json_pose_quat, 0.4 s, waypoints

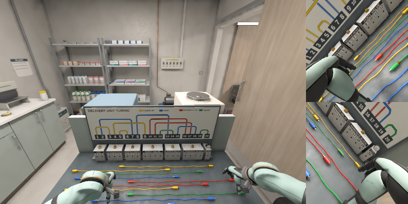R 452 -403 97, 0 0 -100, 99 10 0, 61, tips 13 -10 103, 13 89 104, 6 37 63. L 448 174 95, -1 0 -100, -100 1 1, 61, tips 13 10 103, 13 -89 104, 6 -37 63. Base. Head -2 20. Camera 101 -5 670, 93 -4 -38, -4 -100 0
{"right": {"position": [0.452, -0.403, 0.097], "rotation": [0.001, -0.671, -0.742, 0.000], "gripper": 0.061, "thumb": [0.013, -0.010, 0.103], "index": [0.013, 0.089, 0.104], "middle": [0.006, 0.037, 0.063]}, "left": {"position": [0.448, 0.174, 0.095], "rotation": [0.003, 0.704, -0.710, -0.003], "gripper": 0.061, "thumb": [0.013, 0.010, 0.103], "index": [0.013, -0.089, 0.104], "middle": [0.006, -0.037, 0.063]}, "base": [0.000, 0.000, 0.000], "head": [-0.042, 0.356]}

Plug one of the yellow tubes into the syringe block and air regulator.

{"right": {"position": [0.451, -0.403, 0.097], "rotation": [-0.004, -0.667, -0.745, -0.003], "index": [0.014, 0.089, 0.104], "middle": [0.005, 0.037, 0.063]}, "left": {"index": [0.014, -0.089, 0.104], "middle": [0.005, -0.037, 0.063]}, "base": [0.097, 0.015, -0.019]}
